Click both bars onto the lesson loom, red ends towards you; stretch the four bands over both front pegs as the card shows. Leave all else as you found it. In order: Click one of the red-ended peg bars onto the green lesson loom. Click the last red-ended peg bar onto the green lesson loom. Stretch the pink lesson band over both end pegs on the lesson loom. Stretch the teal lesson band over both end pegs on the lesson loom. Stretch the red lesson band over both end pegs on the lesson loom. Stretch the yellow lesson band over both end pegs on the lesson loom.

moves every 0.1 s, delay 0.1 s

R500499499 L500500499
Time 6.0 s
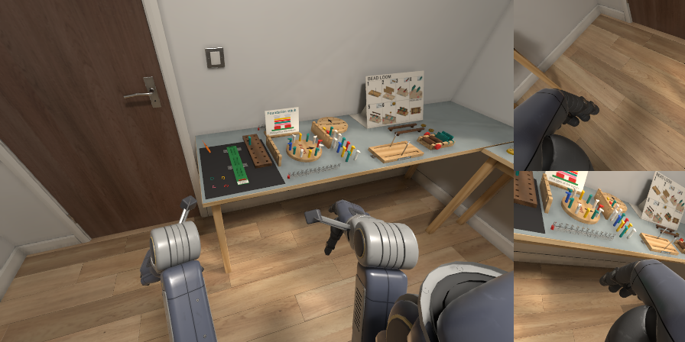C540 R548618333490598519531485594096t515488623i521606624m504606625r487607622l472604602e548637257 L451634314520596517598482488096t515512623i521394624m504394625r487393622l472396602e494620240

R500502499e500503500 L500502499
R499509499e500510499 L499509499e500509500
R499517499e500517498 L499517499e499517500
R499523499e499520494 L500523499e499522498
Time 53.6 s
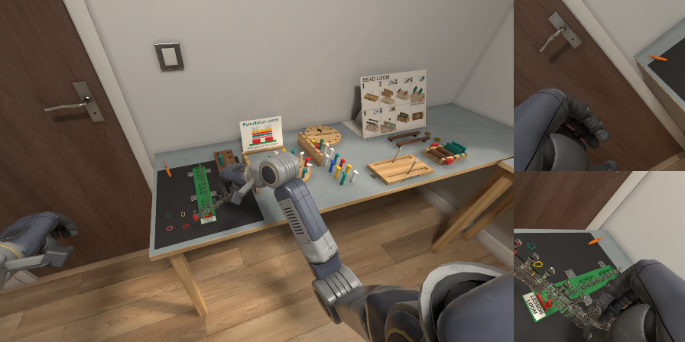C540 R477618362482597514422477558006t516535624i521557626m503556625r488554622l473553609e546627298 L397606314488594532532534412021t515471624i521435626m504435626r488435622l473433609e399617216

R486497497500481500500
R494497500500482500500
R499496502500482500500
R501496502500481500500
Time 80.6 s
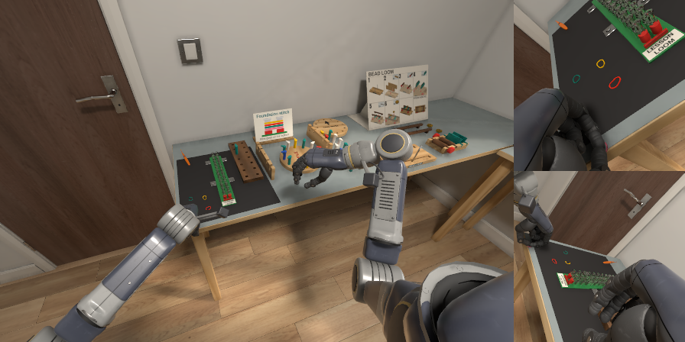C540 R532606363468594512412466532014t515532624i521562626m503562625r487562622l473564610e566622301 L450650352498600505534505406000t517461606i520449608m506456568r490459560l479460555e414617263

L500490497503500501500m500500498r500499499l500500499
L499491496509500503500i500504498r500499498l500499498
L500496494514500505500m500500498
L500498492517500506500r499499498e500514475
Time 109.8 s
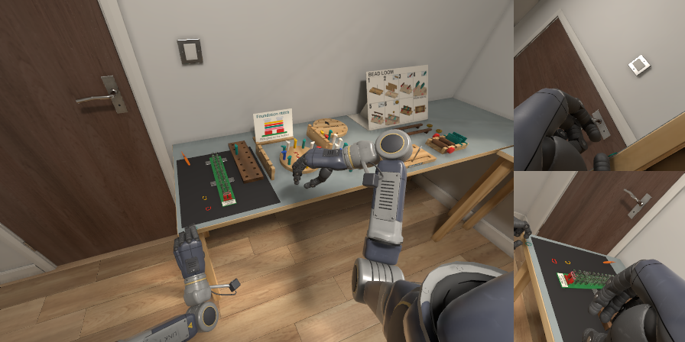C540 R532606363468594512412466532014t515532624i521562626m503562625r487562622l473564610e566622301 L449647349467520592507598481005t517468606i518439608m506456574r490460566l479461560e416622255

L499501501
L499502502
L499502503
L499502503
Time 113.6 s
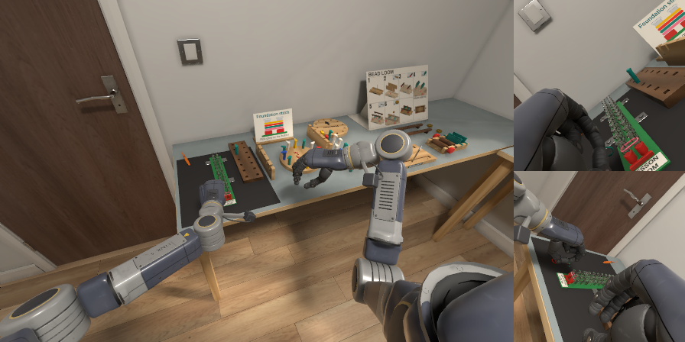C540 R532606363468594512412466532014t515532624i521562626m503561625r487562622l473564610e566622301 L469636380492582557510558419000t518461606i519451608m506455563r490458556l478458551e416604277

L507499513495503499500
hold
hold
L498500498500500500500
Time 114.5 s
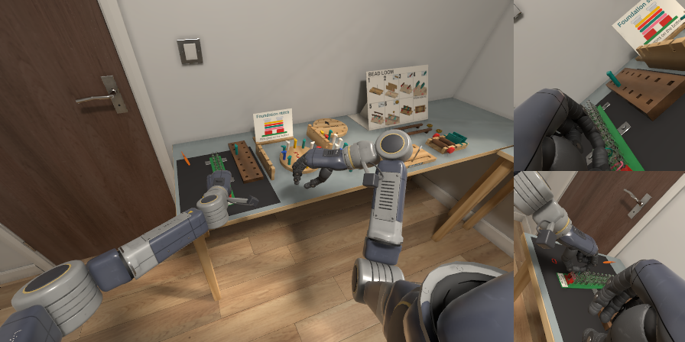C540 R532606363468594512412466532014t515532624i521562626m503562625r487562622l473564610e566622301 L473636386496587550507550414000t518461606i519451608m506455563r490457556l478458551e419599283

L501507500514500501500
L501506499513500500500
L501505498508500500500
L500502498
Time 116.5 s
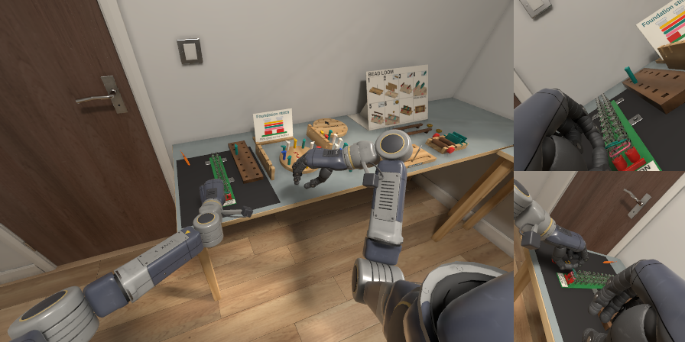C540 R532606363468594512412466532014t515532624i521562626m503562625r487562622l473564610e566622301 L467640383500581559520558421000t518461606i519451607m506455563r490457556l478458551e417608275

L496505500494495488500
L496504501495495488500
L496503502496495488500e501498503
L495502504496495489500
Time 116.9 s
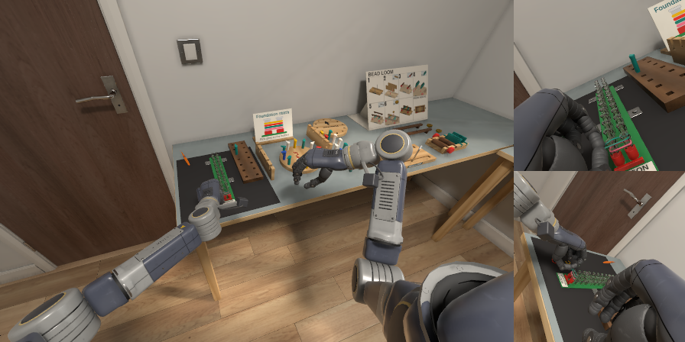C540 R532606363468594512412466532014t515532624i521562626m503562625r487562622l473564610e566622301 L467641383511584553534547419000t518461606i520451607m506455563r490457556l478458551e418609275

L494502505497495490500
L495501505498496491500
L497501503
hold
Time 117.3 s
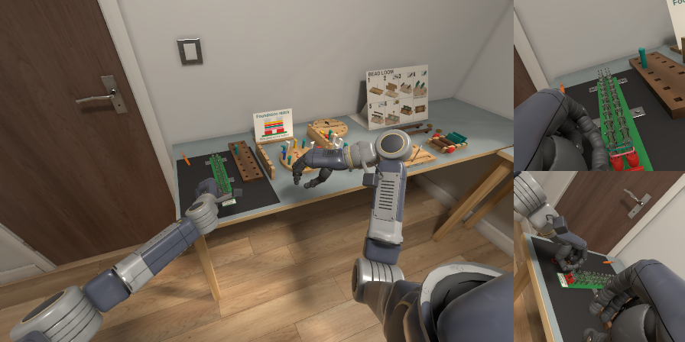C540 R532606363468594512412466532014t515532624i521562626m503562625r487562622l473564610e566622301 L466642385521584550546537419000t518461606i520451607m506455563r490457556l478458551e419608276

L498503497500499500500
L499507494
L499507493
L500506493
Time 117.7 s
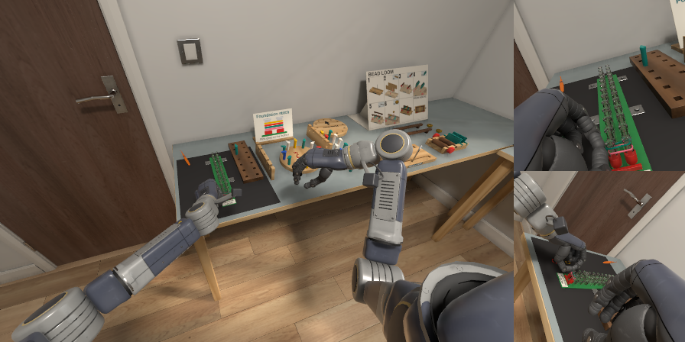C540 R532606363468594512412466532014t515532624i521562626m503562625r487562622l473564610e566622301 L466643385521584550547536420000t518461606i520451607m506455563r490457556l478458551e419609275

L500504495
L499502497
hold
hold
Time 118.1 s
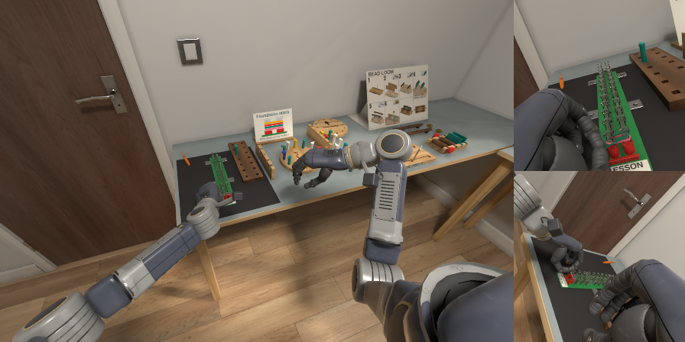C540 R532606363468594512412466532014t515532624i521562626m503562625r487562622l473564610e566622301 L467645383521584550548536420000t518461606i519451607m506455563r490457556l478458551e419610274

L499502497
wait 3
L499501497
hold
hold
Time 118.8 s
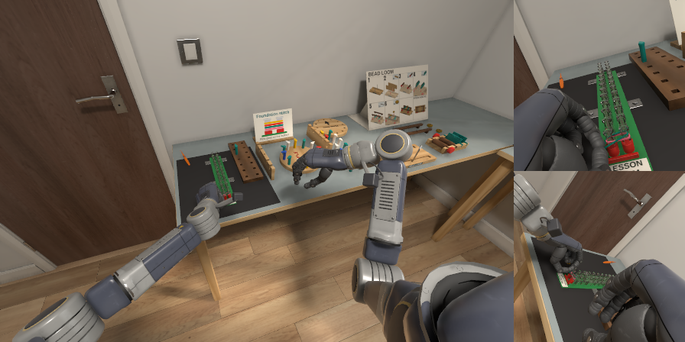C540 R532606363468594512412466532014t515532624i521562626m503561625r487562622l473564610e566622301 L467645383521584550548536420000t518461606i519450607m506455563r490457556l478458551e419610274

hold
L499502497
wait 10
L498501498
L498498501
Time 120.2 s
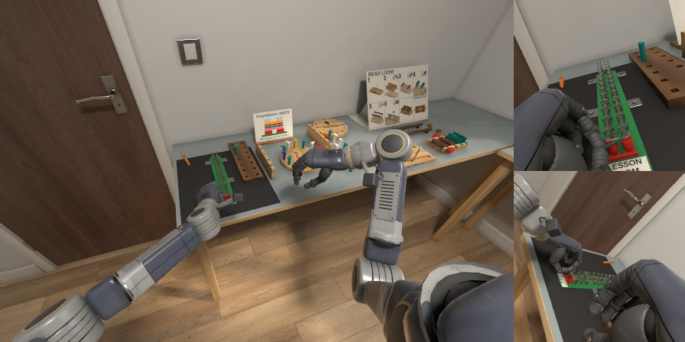C540 R532606363468594512412466532014t515532624i521562626m503561625r487562622l473564610e566622301 L467645382521584550547536420000t518461606i519450607m506455563r490457556l478458551e419611273

L497496503
L498495504
L499496504
L499498502
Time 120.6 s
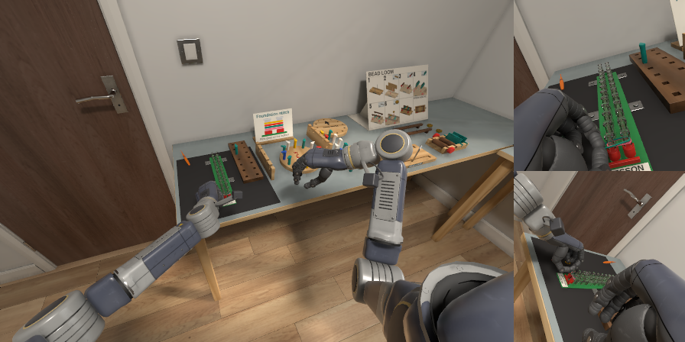C540 R532606363468594512412466532014t515532624i521562626m503561625r487562622l473564610e566622301 L467644384521584550548536420000t518461606i519451607m506455563r490457556l478458551e419610275

hold
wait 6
Lt500495497i501504497m500500502r500500501l500501501
L498499500t500500499i500496499r500501502
Lt500505500i499490500m500501506r500504506l501503505
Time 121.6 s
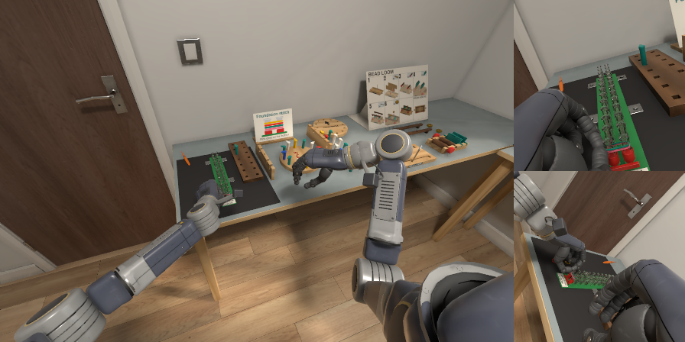C540 R532606363468594512412466532014t515532624i521562626m503562625r487562622l473564610e566622301 L467644385521584550547536420000t518461606i520451607m506455563r490457556l478458551e420609275

Lt499506500i498489501m500501509r500502505l501502505
Lt499506500i498491501m500501508r500501504
Lt500503500i499496500m500500506r500500502l500500502
Li500499500m500500502r500500502l500500502
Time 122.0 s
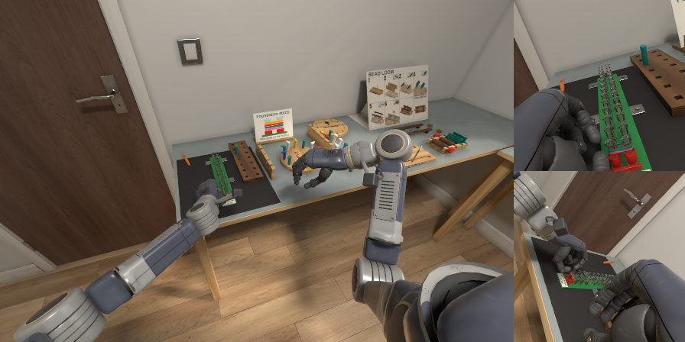C540 R532606363468594512412466532014t515532624i521562626m503562625r487562622l473564610e566622301 L466643385521584550548536420003t517466606i518439608m506456572r490460562l479461556e420609275

Lm500500501r500500502
Lr500500502l501500502
Lr500500502
L500500499r500500502
Ll500500501
L499501499
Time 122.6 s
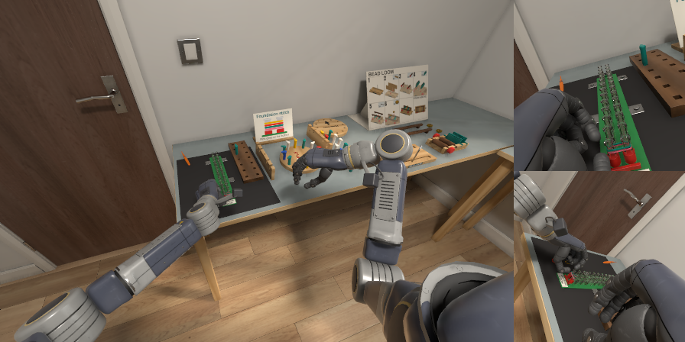C540 R532606363468594512412466532014t515532624i521562626m503562625r487562622l473564610e566622301 L467644385521584550548536420005t518467606i518438608m506456574r490460566l479461559e420609275

L499501499
hold
hold
hold
L495493497497500502500
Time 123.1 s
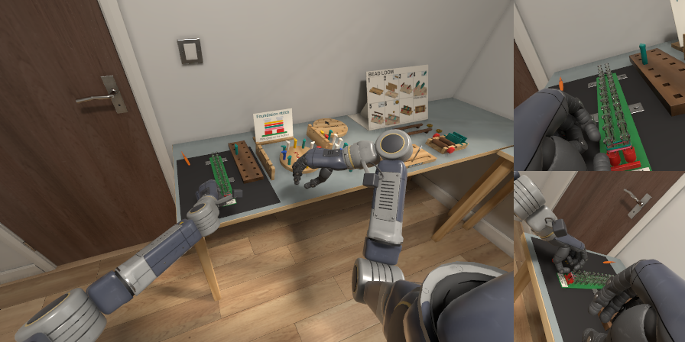C540 R532606363468594512412466532014t515532624i521562626m503562625r487562622l473564610e566622301 L467644385521584550548536420005t518467606i518438608m506456574r490460566l479461560e420609275

L491487494494501506500
L491485493493501509500e492483510
L493487492491501511500
L492489486490502512500
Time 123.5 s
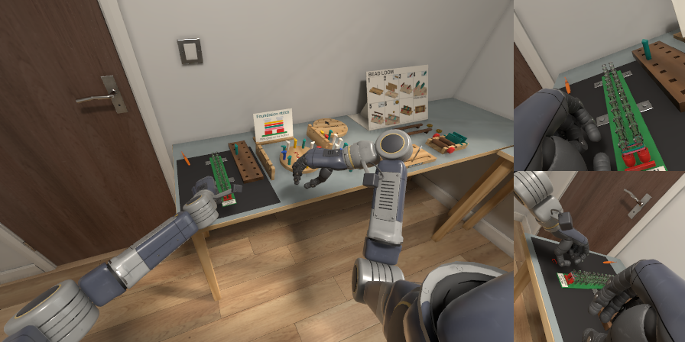C540 R533606363468594512412466532014t515532624i521562626m503562625r487562622l473564610e566622301 L463640383513590542543533416005t518467606i518438608m506456574r490460566l479461560e417605277

L492489479491502512500
L490490475492502511500
L491492475493502509500
L492493479494501508500
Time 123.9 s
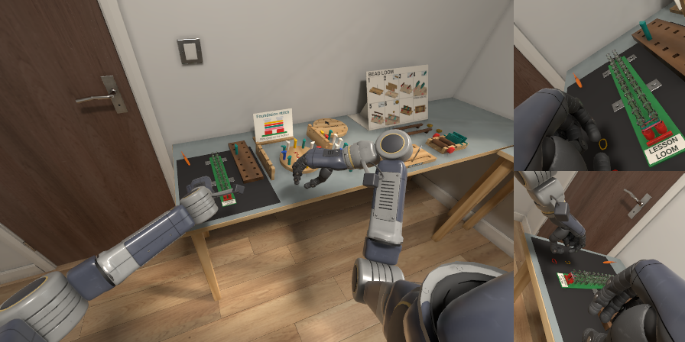C540 R532606363468594512412466532014t515532624i521562626m503561625r487562622l473564610e566622301 L459636373498596529535528411005t518467606i518438608m506456574r490460566l479461560e414600279

L494494484496501506500e494493501
L497497491498501504500
L499499497499500501500
L500499499
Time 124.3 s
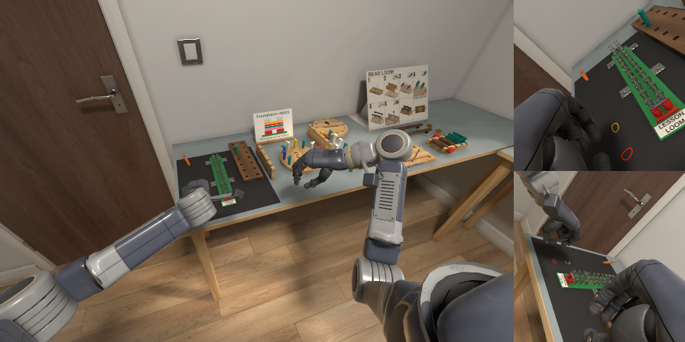C540 R532606363468594512412466532014t515532624i521562626m503562625r487562622l473564610e566622301 L457634367491597525532526409005t518467606i518438608m506456574r490460566l479461560e411598278

hold
L499501500499500500500t500496500i500504500
L498511506495500498500i501505500
L496522512490500496500t500496500i501505500
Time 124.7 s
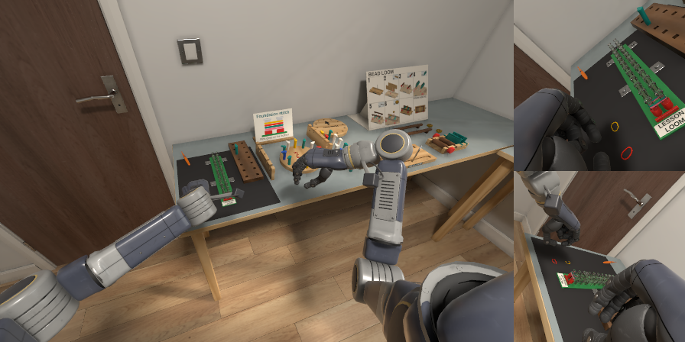C540 R532606363468594512412466532014t515532624i521562626m503562625r487562622l473564610e566622301 L457635368492597523533524409002t518466606i518440608m506456574r490460566l479461560e411598278

L495526514488500496500i501505500
L496523512489500496500i500505500
L498517507493500497500t500499500i500505499
L499512502t500498500
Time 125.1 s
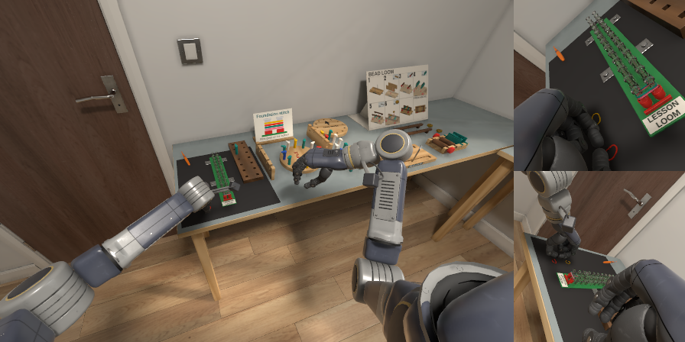C540 R532606363468594512412466532014t515532624i521562626m503561625r487562622l473564610e566622301 L455646373498600506534506406000t518463606i519446608m506456574r490460566l479461560e416598282

L499509499500500500500t500497500i500502500
L499507497t500496500e500500500
L502503490t500496500i500501500
L505500481t500500499i500502499
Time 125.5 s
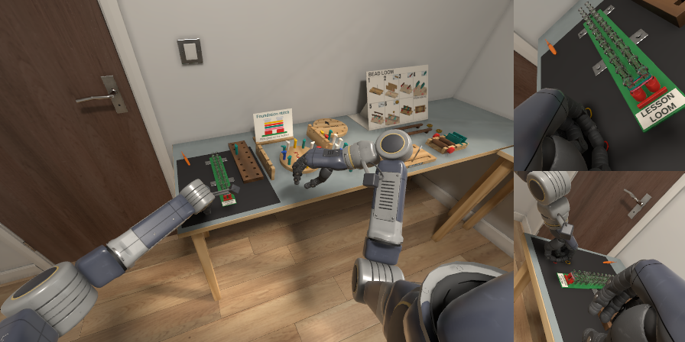C540 R532606363468594512412466532014t515532624i521562626m503561625r487562622l473564610e566622301 L456650373498600505534505406000t518460606i519448608m506456574r490460566l479461560e417598282

L508500475t500498498i501505497m500500498r500500498l500500498
L508500474t500497498m500500497r500500497l501500497
L507500475m500500497
L507500478m500500497r500500497l501499497e495504494
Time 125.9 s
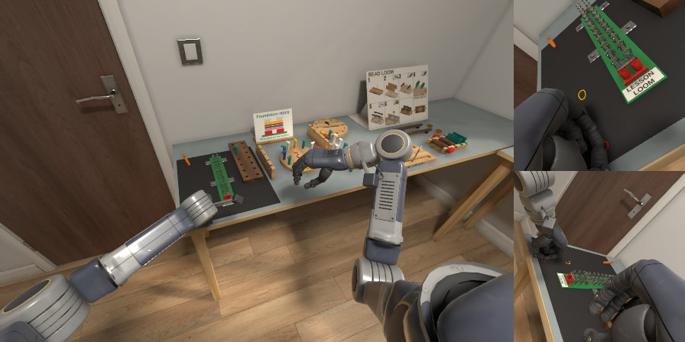C540 R532606363468594512412466532014t515532624i521562626m503562625r487562622l473564610e566622301 L459650363498600505534506406000t517460606i519449608m507456572r490460564l479461558e414602278

L506500483m500500497r500500497
L503499489m500500497l500500498
L501494494m500500497r500500497l500500498
L500490496503500501500m500500497l500500498
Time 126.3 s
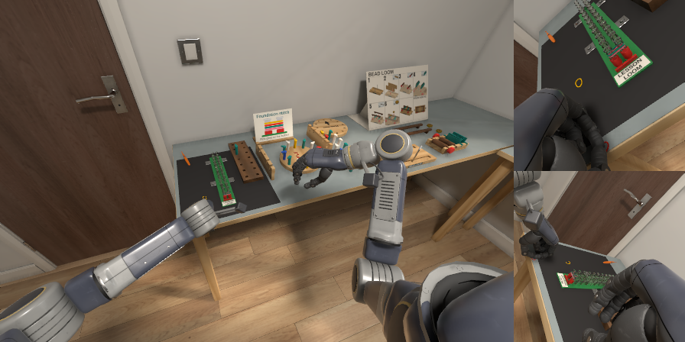C540 R532606363468594512412466532014t515532624i521562626m503561625r487562622l473564610e566622301 L461650357498600505534506406000t517460606i519449608m507456568r490460561l479460555e413604275

L499491496509500503500m500500497r500499498l500499498
L500495493514500505500m500499498
L500497492517500506500r500499499l500499499
L501498492518500506500r500499499l500499499e496510488
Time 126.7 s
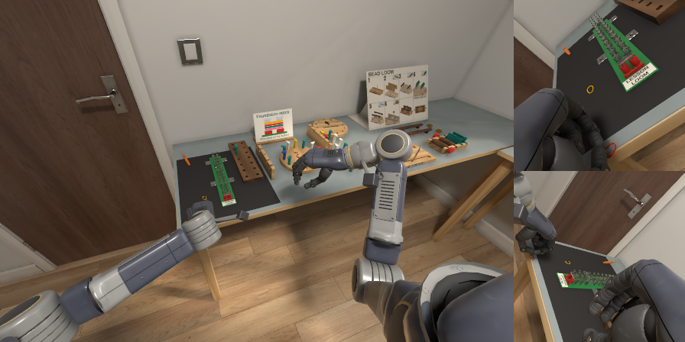C540 R532606363468594512412466532014t515532624i521562626m503562625r487562622l473564610e566622301 L461646355492598520533522408000t517460606i519449608m507456565r490459559l479460553e411605273

L500498492518500506500e497509489
L500498493517500506500r499499499e498509489
L500499493517500505500t501498499i501503499m500500501r499499500l500500501e500509489
L500499493516500505500m500501502r500500501
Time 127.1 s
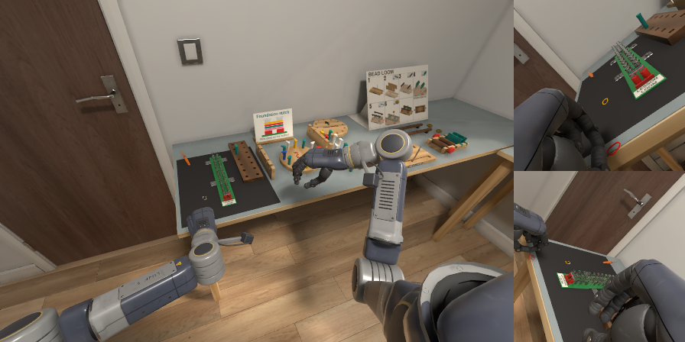C540 R532606363468594512412466532014t515532624i521562626m503561625r487562622l473564610e566622301 L461645353484588545530548417000t517460606i519449608m507455565r490458558l478459552e410610267

L501498495510500503500r500500502l501501502
L500499498504500501500t500498499m500500502r500501502
Lt500499499i500502498
Ll500500501
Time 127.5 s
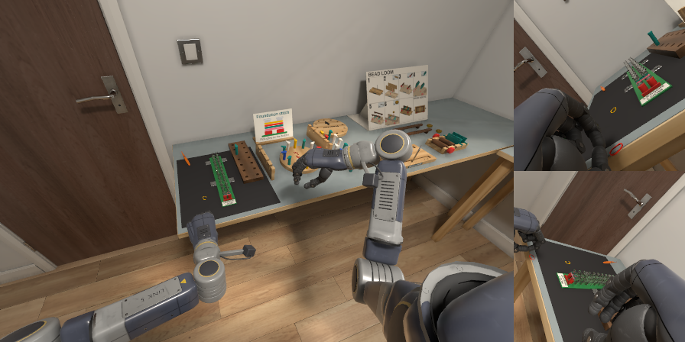C540 R532606363468594512412466532014t515532624i521562626m503561625r487562622l473564610e566622301 L461645352480581556527559424000t518460606i520449608m507456567r490459560l479460554e410612265

L499500499501500501500m500500501
L500501499506500503500t500501500i500498500m500501502r500500502l500500502
L500502498512500504500t500505500i499493500m500500502r500501504l501501503
L501502498515500505500t500507500i499490500m499500506r500501505l501501504
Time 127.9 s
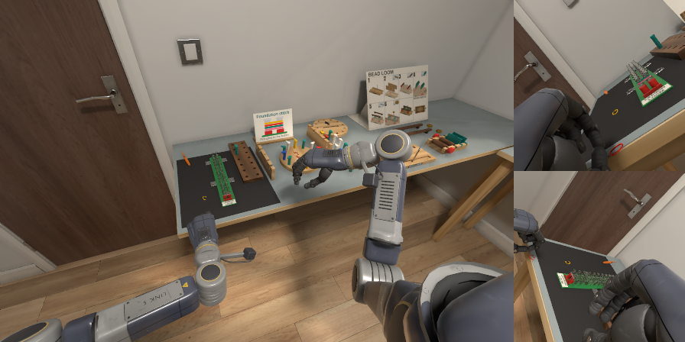C540 R532606363468594512412466532014t515532624i521562626m503561625r487562622l473564610e566622301 L461645353478577560526564428000t517461606i520448608m507456569r490459561l478460555e410613264

L500502499515500505500r500501503l501501503
L501503499515500505500i499495501m500501503r500500502l500500502e508503503
L501503499515500505500t500501501m500500501l500500501
L501503499515500505500i499499500
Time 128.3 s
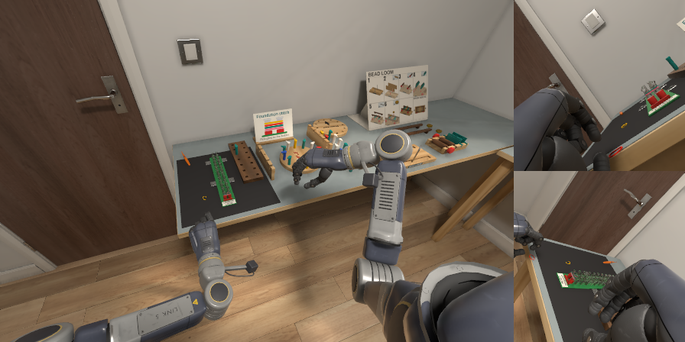C540 R532606363468594512412466532014t515532624i521562626m503562625r487562622l473564610e566622301 L461646353472559576520581444005t517467606i518438608m506457574r490460565l479461559e413615264

L500503499515500505500
L500503499516500505500
L500503499516500505500
L501503499515500505500
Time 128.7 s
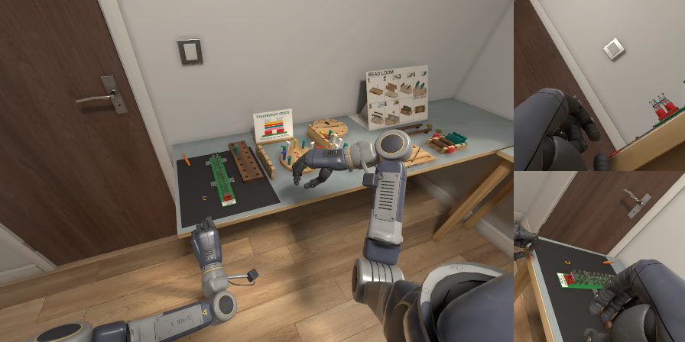C540 R532606363468594512412466532014t515532624i521562626m503562625r487562622l473564610e566622301 L462647353469537587512593465005t517468607i518438608m506456574r490460566l479461559e419617265

L500502500514500504500
L500501499509500502500
hold
hold
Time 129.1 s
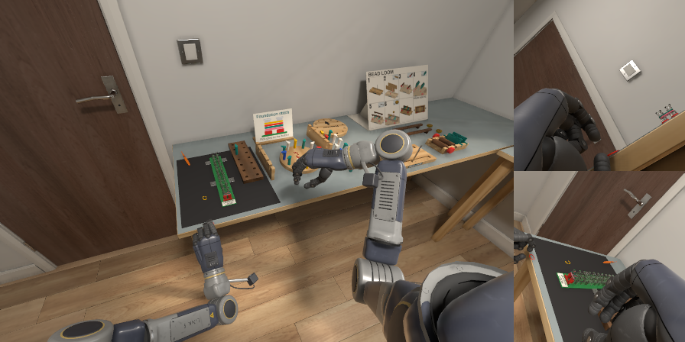C540 R532606363468594512412466532014t515532624i521562626m503562625r487562622l473564610e566622301 L462647354467521592507598481005t517468607i518438608m506456574r490460566l479461559e425620267

hold
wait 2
L498499500
hold
hold
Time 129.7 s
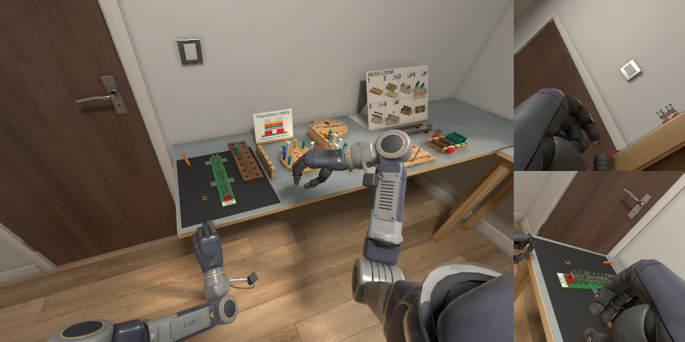C540 R532606363468594512412466532014t515532624i521562626m503561625r487562622l473564610e566622301 L461647354467521592507598480005t517468607i518438608m506456574r490460566l479461559e425619267

hold
L500501501500500501500
L499503503
L498503504
L499503504
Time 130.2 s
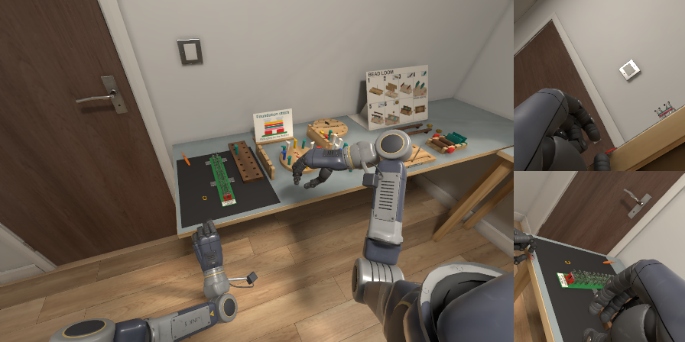C540 R532606363468594512412466532014t515532624i521562626m503562625r487562622l473564610e566622301 L461648355467521592507598480005t517468607i518438608m506456574r490460566l479461559e426619267

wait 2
L499499499
hold
Lt500496500i500504500
Lt500495500
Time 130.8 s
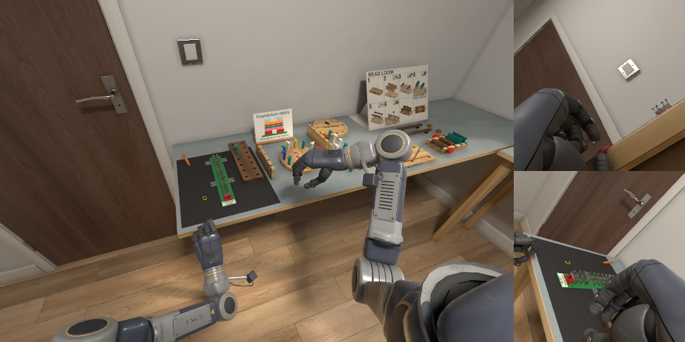C540 R532606363468594512412466532014t515532624i521562626m503561625r487562622l473564610e566622301 L461649356467521592506598480005t517468607i518438608m506456574r490460566l479461559e427619268

Li500504500
Li500505500
hold
Lt500499500i501505500
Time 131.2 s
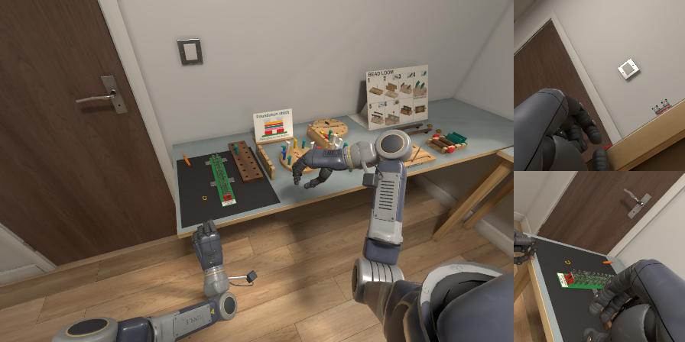C540 R532606363468594512412466532014t515532624i521562626m503562625r487562622l473564610e566622301 L461648356467521592506598480000t517463607i518442608m506456574r490460566l479461559e427619268

Lt500498500i501505500
hold
Lt500496500
Lt500496499i500504498
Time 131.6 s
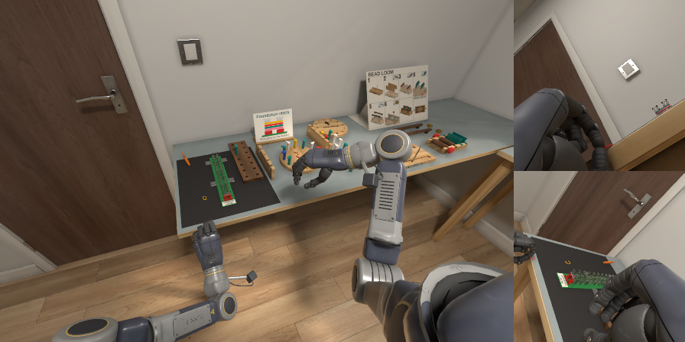C540 R532606363468594512412466532014t515532624i521562626m503562625r487562622l473564610e566622301 L461648356467521592506598480000t517461607i519448609m506456574r490460566l479461559e427619268

Lt500495499i500505498
Lt500495499
Lt500499499i500502499
L499498500499500499500t500496497i501505497m500500499r500500499l500500499
L499490501493500497500t501494496i502507495m500500497r500500497l501500497
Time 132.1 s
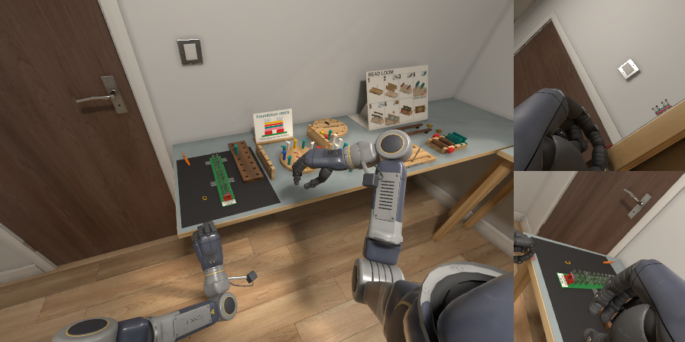C540 R532606363468594512412466532014t515532624i521562626m503562625r487562622l473564610e566622301 L461648356467521592506598480000t517459608i519448609m506456574r490460566l479461559e427619268

L500481503487500495500t501492496i502508495e474489500
L502479508484501495500m500500497r500500497l501499497
L504482513483503495500m500500497r500500497l501500498
L506485517483504495500m500500497l500500498
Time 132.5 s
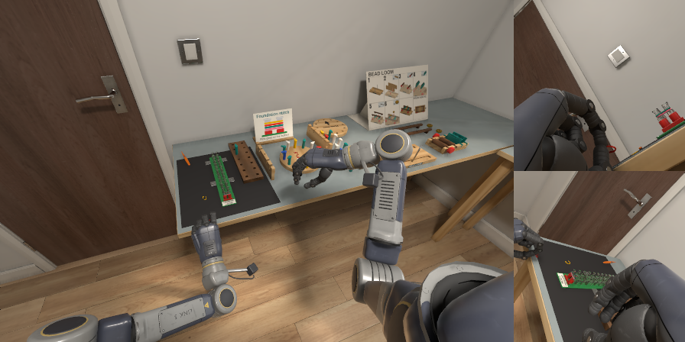C540 R532606363468594512412466532014t515532624i521562626m503562625r487562622l473564610e566622301 L462643358469538587512593464000t520459607i523449609m506456571r490460563l479461556e419616268

L507486519483504495500m500500497r500500497l500500498
L508487521483504495500m500500497l500500498
L508488522483505495500m500500497r500499497l500499498
L509491525484507496500m500500497l500499498e499480517
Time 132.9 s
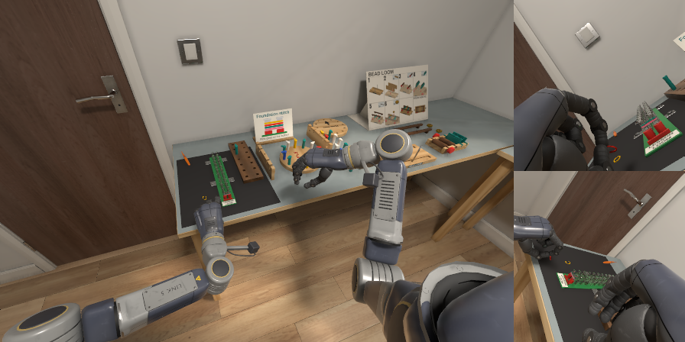C540 R532606363468594512412466532014t515532624i521562626m503562625r487562622l473564610e566622301 L465638366478562576517579441000t520459607i523449609m506456567r490460559l479460554e415611271

L510494528485508497500m500500497r500499498e501477520
L509496530485508497500m500499498r500499498l500499499e504477521
L509497529485508497500l500499499e506477520
L508498524488508498500m500499499r499499499e507479517
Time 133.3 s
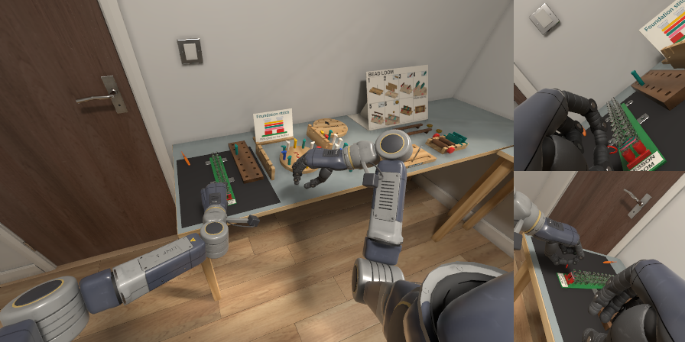C540 R532606363468594512412466532014t515532624i521562626m503561625r487562622l473564610e566622301 L469636378489579560513561422000t520459607i523449609m506456563r490459557l478459552e415601279

L506498518492506499500r499498499e507483513
L502499509496503499500
L500499502
hold
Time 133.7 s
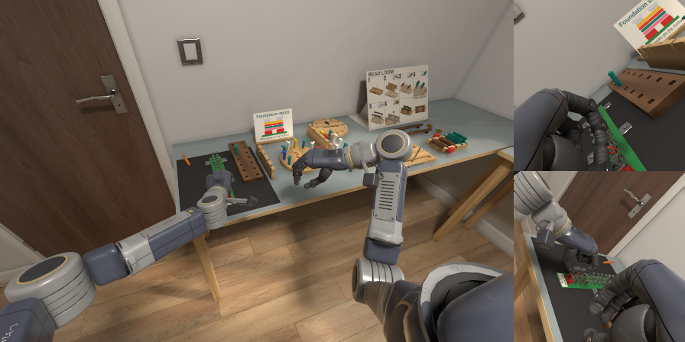C540 R532606363468594512412466532014t515532624i521562626m503561625r487562622l473564610e566622301 L472636386496586550507550414000t520459607i523449609m506455563r490457556l478458551e418594285

hold
hold
hold
L499500498
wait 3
L500501500504500501500
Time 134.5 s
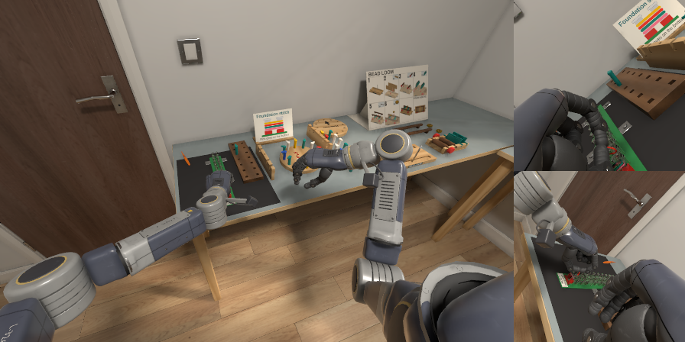C540 R532606363468594512412466532014t515532624i521562626m503562625r487562622l473564610e566622301 L472636386496586550507550414000t520459607i523449609m506455563r490457556l478458551e418595284

L501502501508500501500
L501503502510500501500
L500503502510500501500
L500502501510500501500
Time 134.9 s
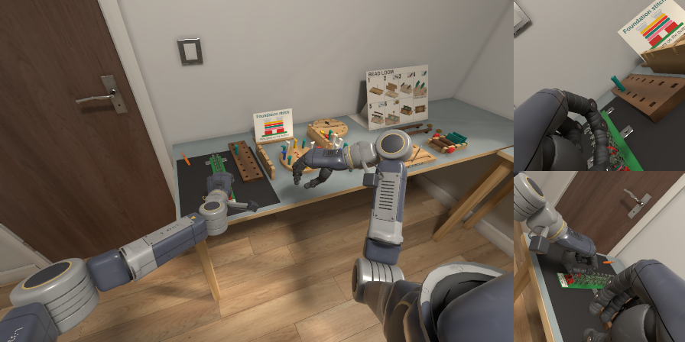C540 R532606363468594512412466532014t515532624i521562626m503562625r487562622l473564610e566622301 L472637388495581558506558419000t520459607i523449609m506455563r490457556l478458551e419598283

L500502500510500500500
L500503499510500500500
L500503498510500500500
L500503498
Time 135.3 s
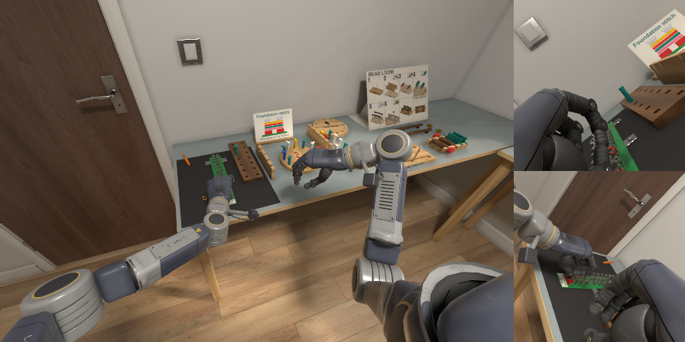C540 R532606363468594512412466532014t515532624i521562626m503562625r487562622l473564610e566622301 L472638389494572569506570428000t520459607i523449609m506455563r490457556l478458551e421603281

L500504498502500500500e502500501
L500503497
L500503495
L499502493
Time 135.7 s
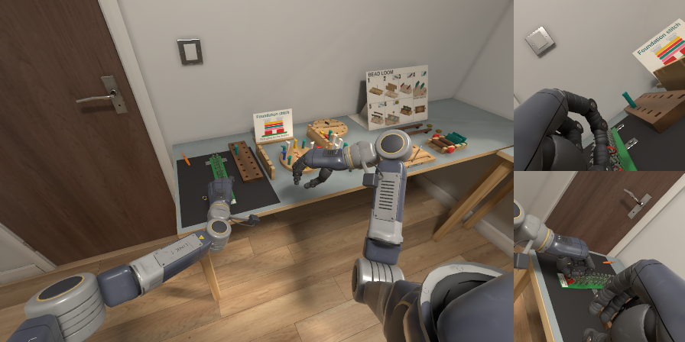C540 R532606364468594512412466532014t515532624i521562626m503561625r487562622l473564610e566622301 L473638388494568573505574432000t520459607i523449609m506455563r490457556l478458551e421604280

L499501493
L499501494
L498500496t498495497i497505496
L496500496t498497498i497503497m500500501r500500501l501500501
